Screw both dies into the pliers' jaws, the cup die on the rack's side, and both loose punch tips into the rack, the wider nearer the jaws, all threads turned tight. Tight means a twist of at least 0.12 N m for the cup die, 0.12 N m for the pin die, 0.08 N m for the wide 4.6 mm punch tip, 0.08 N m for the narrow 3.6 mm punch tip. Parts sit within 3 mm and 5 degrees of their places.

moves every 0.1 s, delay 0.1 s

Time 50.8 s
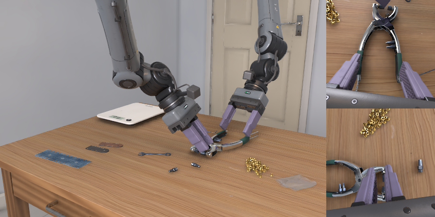C515 R529584459558580489450526417018e476478410 L552584490451573453431500572072e589470566

hold
R498501501
R498501501500500500489
hold
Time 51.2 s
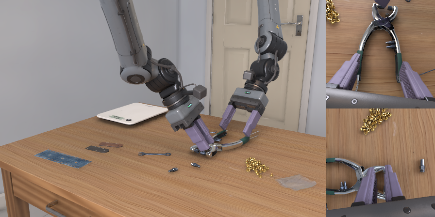C515 R530584460554584493450526417018e476476407 L552584490451573453431500572072e589470566

hold
hold
hold
hold
hold
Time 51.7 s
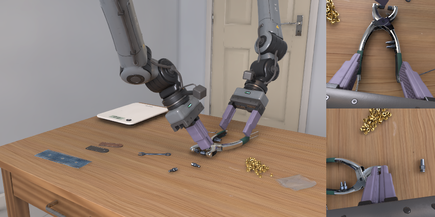C515 R530584460554584493450526417004e476476407 L552584490451573453431500572072e589470566

R498504502
R498508502
R496508498
R493507492
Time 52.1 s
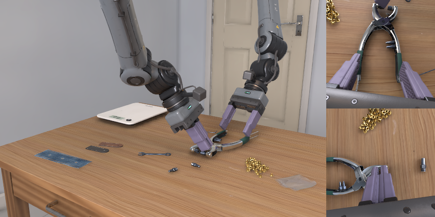C515 R529585460555583493450526417004e476477408 L552584490451573453431500572072e589470566

R491508488
R491508488
R494503492
R498498497
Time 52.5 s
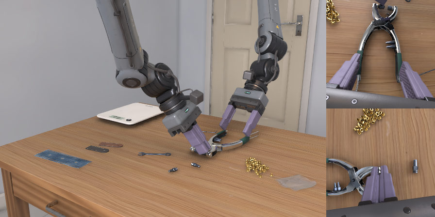C515 R528586457555583494450527418004e474476407 L552584490451573453431500572072e589470566

R504494507
R507494515
R504500514
R499506505
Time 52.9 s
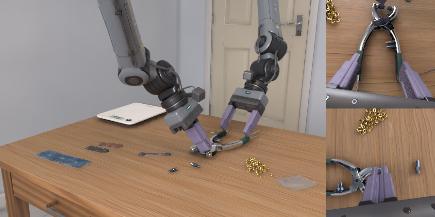C515 R529585459555583493450526417004e475476407 L552584490451573453431500572072e589470566

R495507497
R493507492
R491508488
R491508488
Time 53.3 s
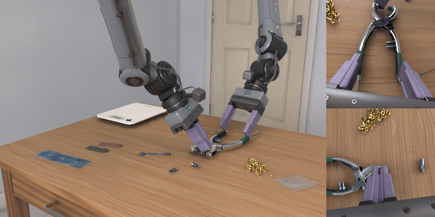C515 R529586459555583493450527418003e475476408 L552584490451573453431500572072e589470566

R494503492
R497498497
R504494507e507500500
R507494514
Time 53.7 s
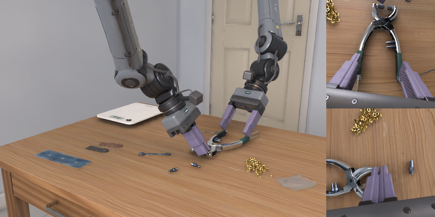C515 R527586456555584493450526417004e474475406 L552584490451573453431500572072e589470566

R505500513
R499506505
R496507497
R493507492
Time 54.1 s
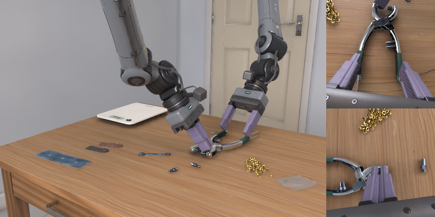C515 R530585460555583493450526417003e476477408 L552584490451573453431500572072e589470566

R491508488
R490508488
R493507493
hold
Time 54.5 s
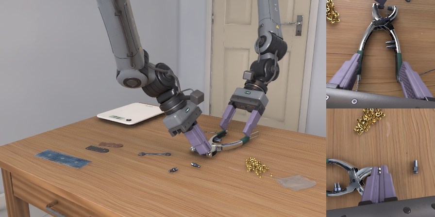C515 R528586457555583494450527418004e475476407 L552584490451573453431500572072e589470566

hold
hold
hold
R498501499
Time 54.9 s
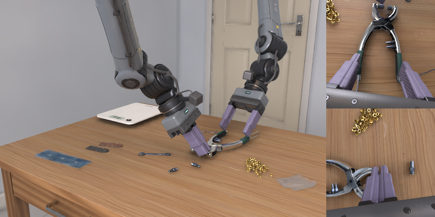C515 R527587456555583494450527418004e475476406 L552584490451573453431500572072e589470566

R499497500
R503494507
R507494515
R505500514
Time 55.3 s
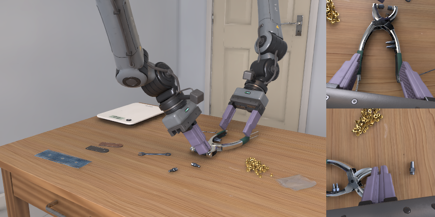C515 R528585457554584493450526417004e475475406 L552584490451573453431500572072e589470566

R500506505
R495507497
R492507492
R490508488
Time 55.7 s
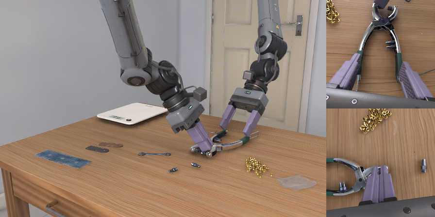C515 R530585460555583493450526418003e476477408 L552584490451573453431500572072e589470566

R491508488
R494503492
R497498497
R504494508
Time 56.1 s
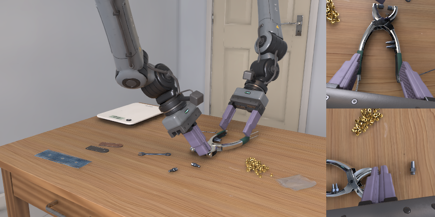C515 R527586456555583493450526417004e474476406 L552584490451573453431500572072e589470566

R507494515
R505500513
R499506505
R495507497
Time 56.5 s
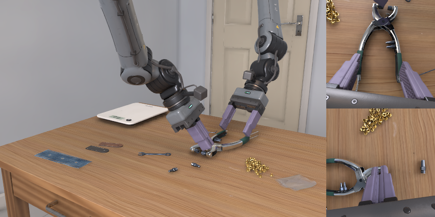C515 R530585460554584493450526417004e476477408 L552584490451573453431500572072e589470566

R492507492
R490508488
R488508485
R491504489e501498496
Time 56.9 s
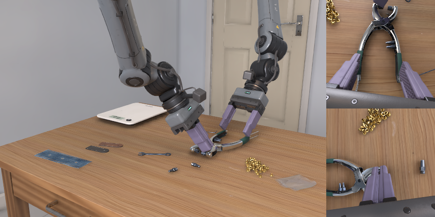C515 R529586458555583494450527418003e475476407 L552584490451573453431500572072e589470566

R498498498
R505494508
R507494515
R505500513
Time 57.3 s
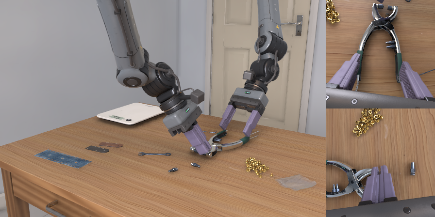C515 R528585457555584493450526417004e475475406 L552584490451573453431500572072e589470566

R500506505
R495507497
R492507492
R490508488
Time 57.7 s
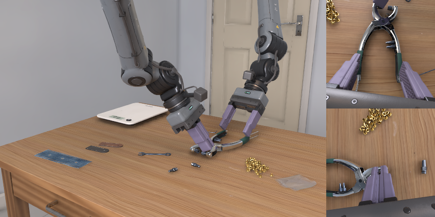C515 R530585460555583493450526418003e476477408 L552584490451573453431500572072e589470566

R488508485
R492504490
R498498498
R504494508
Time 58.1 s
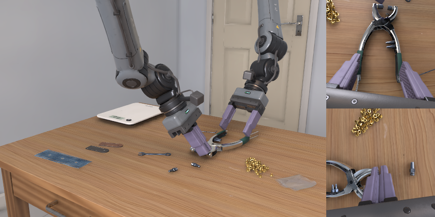C515 R528586456555583493450526417004e475476406 L552584490451573453431500572072e589470566

R507494515
R504500513
R499506505
R495507497
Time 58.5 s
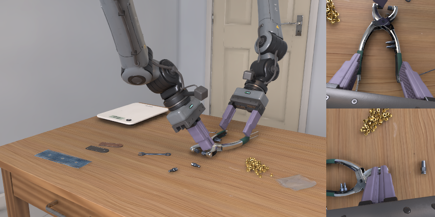C515 R530585460555584493450526417004e476477408 L552584490451573453431500572072e589470566

R493507492
R490508488
R490508488
R493507493
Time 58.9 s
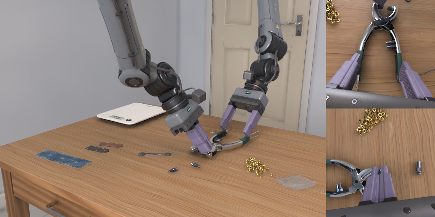C515 R529586458555583494450527418004e475476407 L552584490451573453431500572072e589470566

hold
hold
hold
hold
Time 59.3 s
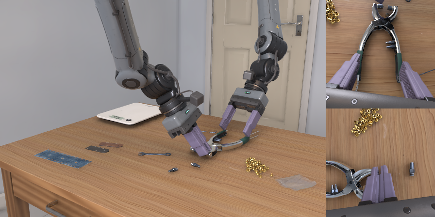C515 R528587456555583493450527418004e474476406 L552584490451573453431500572072e589470566

hold
hold
hold
R498500500
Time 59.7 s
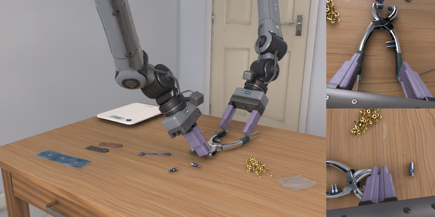C515 R528587456555583493450527418004e474476406 L552584490451573453431500572072e589470566

R499497501
R504494508
R507494515
R505500514e508505507
